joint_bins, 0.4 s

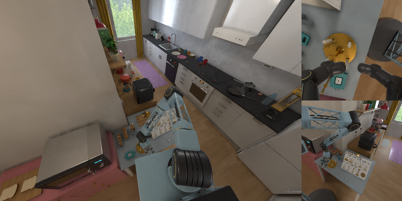R joints 19 92 36 123 51 -53 98, 419 145 173, 4 -6 -100, -93 -36 -2, 24, tips 0 -24 157, 30 124 157, 0 23 160, -30 125 157. Torso joints 986. Base. Camera 17 183 1337, 66 -17 -73, -25 -97 0

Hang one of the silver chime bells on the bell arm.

132 125 99 152 92 110 127 40 128 128 128 128 128 128 128 128 128 128 128 128 128 128 128 128
